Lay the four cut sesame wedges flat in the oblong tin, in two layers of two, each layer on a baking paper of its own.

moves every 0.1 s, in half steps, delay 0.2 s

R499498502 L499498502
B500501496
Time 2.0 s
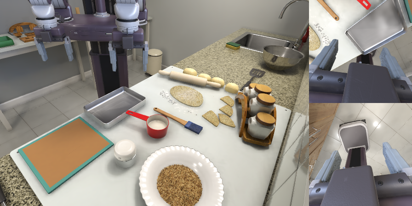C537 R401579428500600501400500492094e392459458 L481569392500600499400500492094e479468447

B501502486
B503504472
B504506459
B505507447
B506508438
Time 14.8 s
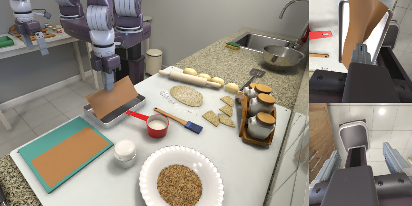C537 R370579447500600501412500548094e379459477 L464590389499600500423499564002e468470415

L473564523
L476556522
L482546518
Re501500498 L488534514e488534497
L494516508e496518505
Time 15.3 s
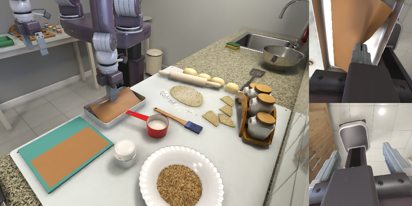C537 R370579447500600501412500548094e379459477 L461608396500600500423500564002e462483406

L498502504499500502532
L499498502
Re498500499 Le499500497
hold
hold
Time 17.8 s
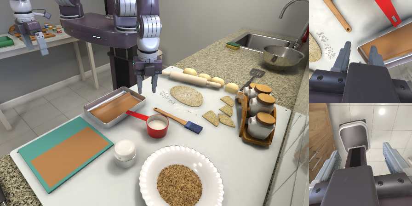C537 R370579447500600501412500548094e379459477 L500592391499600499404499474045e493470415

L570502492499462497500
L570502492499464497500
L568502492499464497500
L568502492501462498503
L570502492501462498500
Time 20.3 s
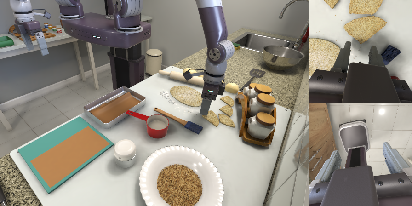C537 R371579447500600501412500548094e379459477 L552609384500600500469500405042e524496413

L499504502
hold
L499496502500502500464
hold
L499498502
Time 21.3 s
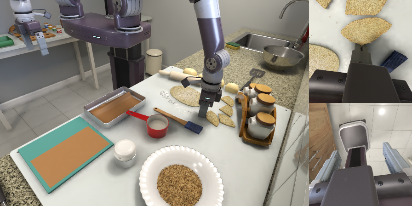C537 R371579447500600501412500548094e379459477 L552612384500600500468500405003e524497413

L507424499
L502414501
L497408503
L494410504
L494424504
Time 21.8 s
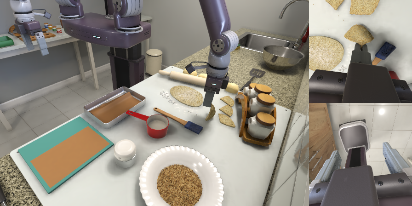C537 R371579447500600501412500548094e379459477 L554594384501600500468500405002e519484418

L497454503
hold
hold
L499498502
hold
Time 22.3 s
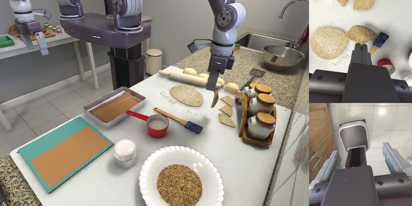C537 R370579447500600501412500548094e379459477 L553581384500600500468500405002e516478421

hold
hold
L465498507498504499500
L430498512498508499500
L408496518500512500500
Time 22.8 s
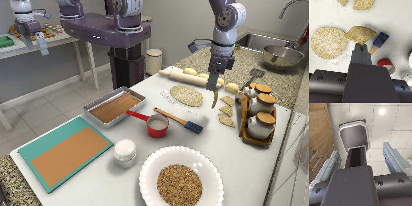C537 R371579447500600501412500548094e379459477 L553581384500600500468500405002e515476421

L396498520500514500500
L392498520500516500500
L394498521501516503500
L394498521501516503500
L394500521499516502500
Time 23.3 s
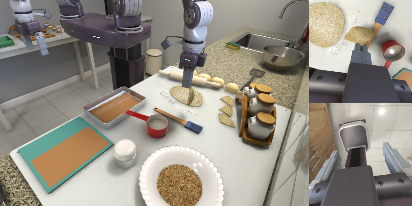C537 R370579447500600501412500548094e379459477 L527581388501600499456500410002e501467422

L391498522500516500500
L389498521502514501500
L389500521501514503500
Re499500502 L392502520499516502500e443486496
L396512522499514502500
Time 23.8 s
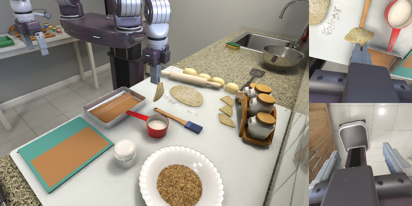C537 R370579447500600501412500548094e379459477 L498581393501600500444501417002e485462424

L402528522501512503500
L426558521
L451580523
L459578531498500504500
L458568539
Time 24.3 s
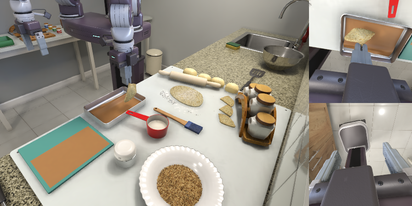C537 R370579447500600501412500548094e379459477 L474591398501600500436501423002e473468414

L465558537498500499500
L474550530
L484540522
L489532515
L496518509
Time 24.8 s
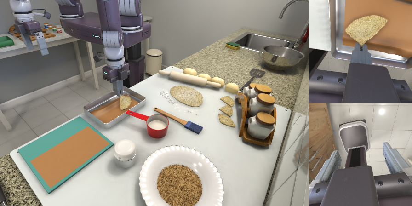C537 R370579447500600501412500548094e379459477 L465608406501600500436500423002e464482405

L500504504499500502520
hold
L499498502500500500500
hold
hold
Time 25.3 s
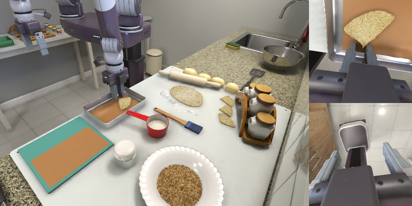C537 R370579447500600501412500548094e379459477 L465611407500600499436499423022e463484403

hold
hold
L503470503500498500500
L507438503500496500503
L518418503500492500500
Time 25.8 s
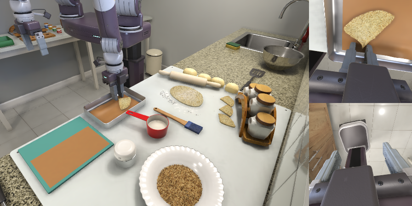C537 R370579447500600501412500548094e379459477 L465609407500600499437500423022e464482405

L533414505500490500503e539420577
L563430505500488500500e559440572
Re501502503 L593458506502486501500e573468559
L610484507502486501500
L614498506500486500505
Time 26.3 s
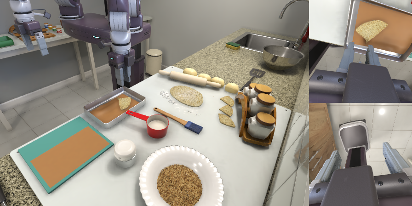C537 R370579447500600501412500548094e380460478 L478591408500600499444499417029e476465422

L612502508501486498500
L611504509501488498503
L614504508501488498500
L614504508501486498503
L615504509502486496500
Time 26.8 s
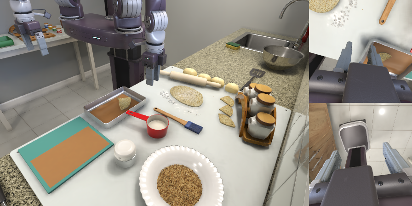C537 R370579447500600501412500548094e379460478 L508591409499600499455499411037e497467426

L614502506500486496503
L614502508501486498500
L614502508501486498503
L614504506501486498500
L614504506501488498500
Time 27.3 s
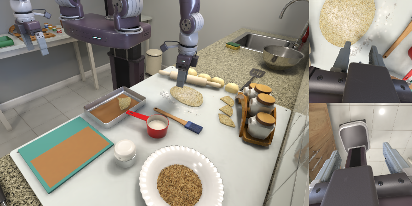C537 R371579447500600501412500548094e379460478 L538592411499600499467499406046e514473431

L614502508500488496500
L612502508500486496505
L602502506501488498500
L593502506501488498500
L578502504499490497500
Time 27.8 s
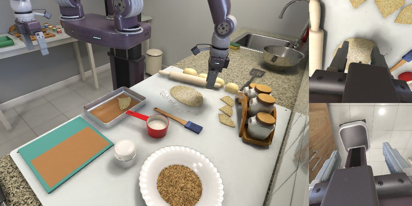C537 R371579447500600501412500548094e379460478 L568594412499600500478500402051e529483434

L561502504499492497500
L535500504
L512498503
hold
hold
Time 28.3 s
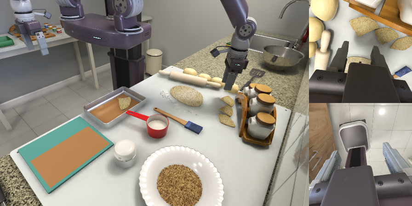C537 R371579447500600501412500548094e379460478 L581594413500600499483499401051e535490435

hold
hold
L498498499
hold
hold
hold
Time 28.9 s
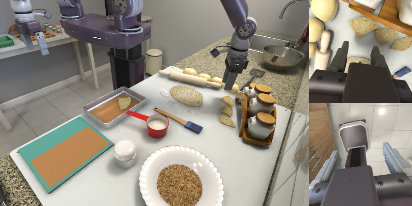C537 R371579447500600501412500548094e379460478 L581594412500600499483499401051e535490435

L495528507500512500493
L494556510500522500486
L494566510500524500500
L494564508500522500500
L495554507500514500500
L494540504
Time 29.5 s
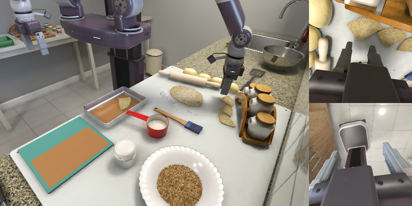C537 R371579447500600501412500548094e379460478 L580606414500600500469500405037e538498434

L495522502
L497506501
hold
hold
L500498500500500500470
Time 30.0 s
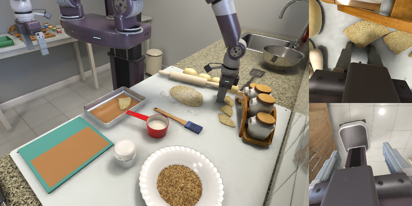C537 R371579447500600501412500548094e379460478 L580613414500600500465500406037e539502433

hold
hold
L497498501500500500497
L499488502
L504470500498500499506
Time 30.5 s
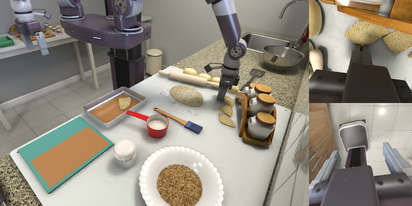C537 R371579447500600501412500548094e379460478 L580613414500600500465500406000e539502433

L507450499
L505434498500500500500
L504420500
L500412500
L497412503
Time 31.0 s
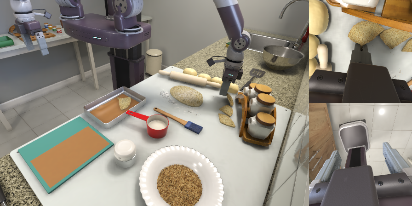C537 R371579447500600501412500548094e379460478 L581602414500600499465499406003e536493435

L494418504
L495440502
L497472501
hold
hold
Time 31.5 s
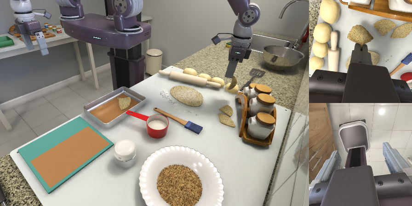C537 R370579447500600501412500548094e379460478 L581582414500600499465499406003e531482438

L497498501
hold
hold
hold
hold
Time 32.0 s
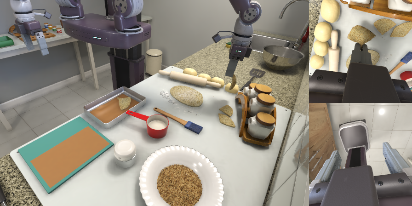C537 R371579447500600501412500548094e379460478 L581582414500600499465499406003e531482438

hold
L466498492500508500500
L432498482500516500500
L408498477500522500500
L399498473500526500500
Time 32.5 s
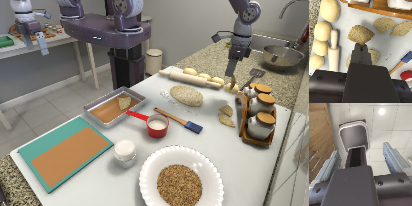C537 R371579447500600501412500548094e379460478 L576583413500600499462499408003e527479436

L397498472500526500500
L395498471500526500500
L397498472499526502500
L394498473499526502500
L396498474499526502500
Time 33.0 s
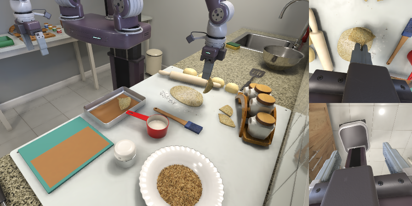C537 R371579447500600501412500548094e379460478 L549583405501600500441500419003e513471432

L394498473499528502500
L395498471499528502500
L395498471499526502500
L397498472499526502500
L395498471499526502500
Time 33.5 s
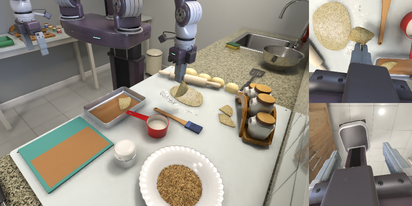C537 R370579447500600501412500548094e380460478 L522583397501600499423500436003e498466427

L392498472501526503500
L395498471499526502500
L397498472499526502500
L397498472499526502500
L397498472499526502500
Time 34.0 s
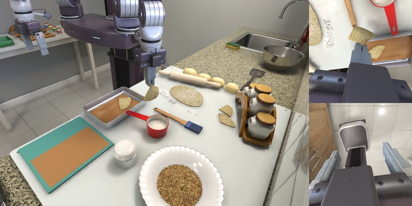C537 R370579447500600501412500548094e380460478 L494583389501600500410501456003e482465422

L395500471499526502500
L397508472498526504500
L402522476498522504500
L430552490499512502500
L461578510
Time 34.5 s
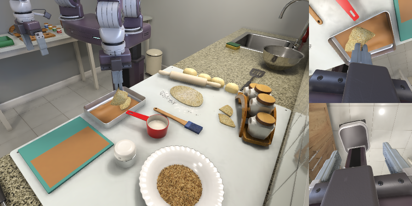C537 R370579447500600501412500548094e380460478 L466584382501600500402500479003e467468417

L482580534
L490564550
L494554550
L496548540499502502500
L500540526
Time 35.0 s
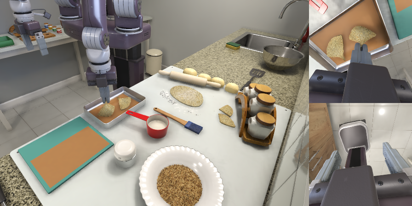C537 R370579447500600501412500548094e380460478 L458603388500600500402500482003e461480408

L501532518
L502516510
L502504505500498500519
hold
L499498502
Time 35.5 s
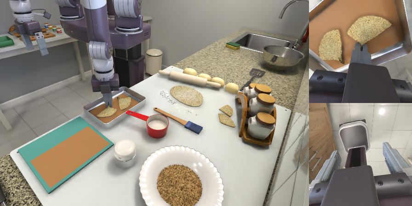C537 R370579447500600501412500548094e380460478 L458611393500600500402500483005e460485405

hold
hold
hold
hold
hold
L500498504
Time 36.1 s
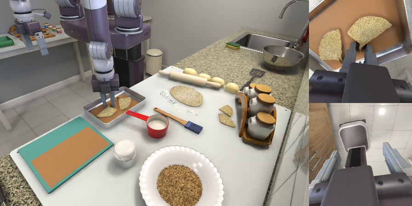C537 R370579447500600501412500548094e380460478 L458611393500600500402500482022e460485405

hold
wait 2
L500472500500504500500e502476510
L499444497500510500503e505452524
Re496496494 L497424492500520500500e505438535
L492420482500528500500
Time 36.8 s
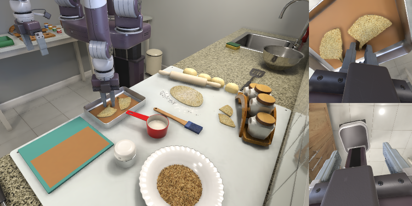C537 R370579447500600501412500548094e379459477 L458607393500600500401500484022e461480408

L481432457500534500500
L469456433500536500503
L464482416500536500500
L463500411500536500500
L462508408500536500500
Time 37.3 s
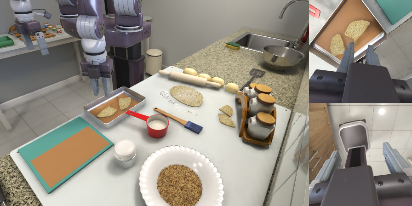C537 R370579447500600501412500548094e379459477 L453591382500600499401500512028e459473412

L463508411500536500504
L463508413499534502500
L463510413497534501500
L466510421497532501500
L470510427497530501503
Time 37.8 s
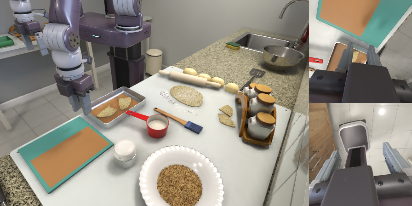C537 R370579447500600501412500548094e379459477 L443594357500600501410499544032e454486401

L474508437497526501500
L479506452497520501500
L487502473
L495500491500504500500
L499498502
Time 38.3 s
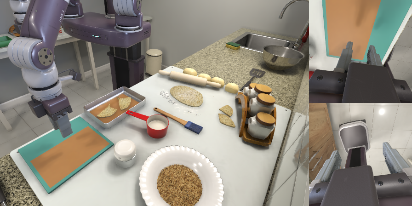C537 R370579447500600501412500548094e379459477 L435596340500600500423499564035e451498394

hold
L501502503
L499520502
L500540500
L500550500
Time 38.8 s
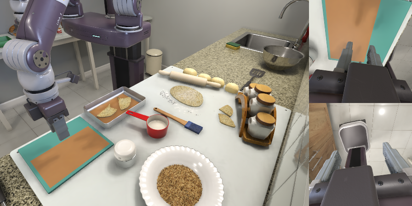C537 R370579447500600501412500548094e379459477 L435597340500600501424499564035e451500394

L502550501497498501500
L501540503
L500532504
L499522502
L499518502
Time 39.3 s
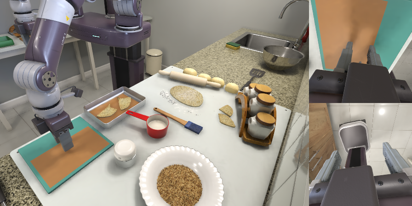C537 R370579447500600501412500548094e379459477 L435609340499600500423499564035e451508391

hold
hold
hold
L500512504
L500514504502500501490
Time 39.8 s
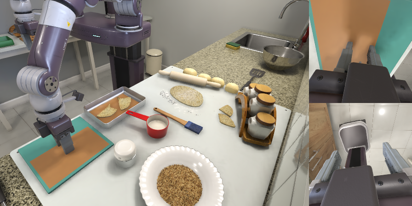C537 R370579447500600501412500548094e379459477 L435611339499600499423500564035e450510391

L500514504502500501490
L502514505502500501490
L502514505502500501490
L502514505502500501492
L502514505502500501492
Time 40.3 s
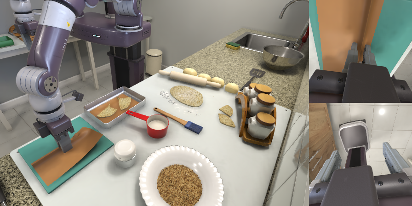C537 R370579447500600501412500548094e379459477 L435611339499600499423500564015e450510391

L502514505502500501495
hold
L501510507
L501488507
L502460505
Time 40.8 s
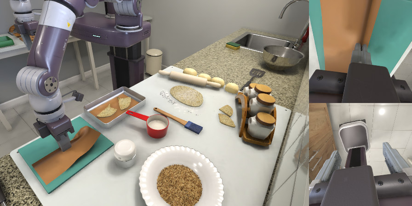C537 R370579447500600501412500548094e379459477 L435611339499600499423500564002e450510391

L500422500
L500400504
L500398504
L500412504501500498500
L501450503
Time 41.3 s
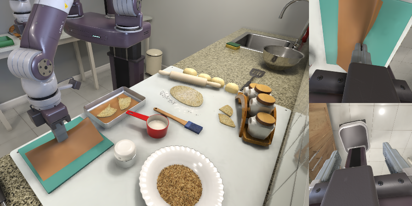C537 R370579447500600501412500548094e379459477 L435595339499600500423499564002e452496395

L500482500
hold
hold
L500498504
hold
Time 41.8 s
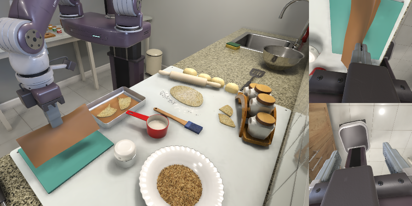C537 R370579447500600501412500548094e379459477 L435586339500600500423500564002e452492396

hold
hold
hold
L516498528
L534496558
L546494578
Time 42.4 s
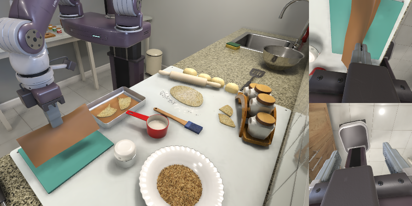C537 R370579447500600501412500548094e379459477 L437586341500600500423500564002e453490397

L553494587
L556496590
L557496593
L557496593
L555496592
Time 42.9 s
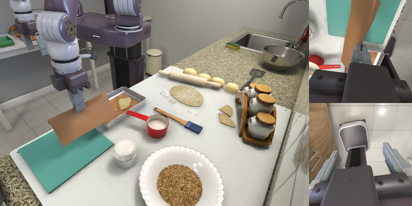C537 R370579447500600501412500548094e379459477 L449586361499600499423500564002e460475408

L557498593
L555502592
L547524580502502501500
L534548564
L509566547
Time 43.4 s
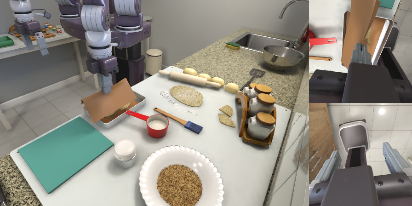C537 R370579447500600501412500548094e379459477 L463586385499600499423500564002e468468417

L484570532
L474564526
L473554523
L480542518
L488532514
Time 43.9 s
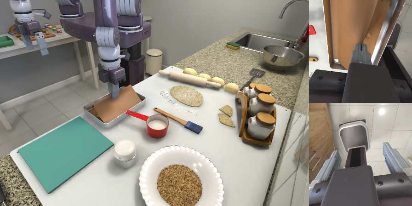C537 R370579447500600501412500548094e379459477 L463604395499600500423499564002e464479409

L494516508
L497502503500500500532
L499498502
hold
hold
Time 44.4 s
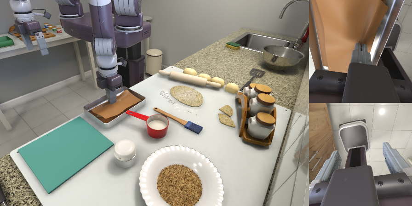C537 R370579447500600501412500548094e379459477 L460610397499600500423499564028e462484408

hold
hold
hold
L502470501500494500500
L506440502500486500503
L516424502498476499500
